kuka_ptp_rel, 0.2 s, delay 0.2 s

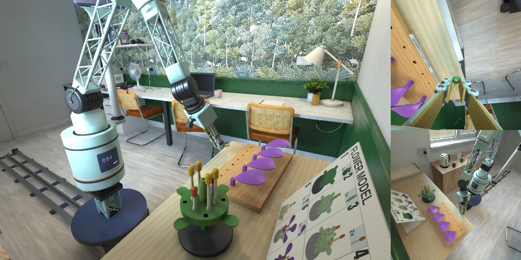R joints -9 36 124 85 24 43, 720 244 62, 22 45 -87, -91 42 -1, 20. Torso joints 31. Camera 1133 -546 493, -53 76 -37, 83 56 -4

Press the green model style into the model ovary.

PTP_REL {A1 0.01, A2 -1.40, A3 -2.32, A4 -15.77, A5 0.05, A6 13.90}
GRIP(0.0)
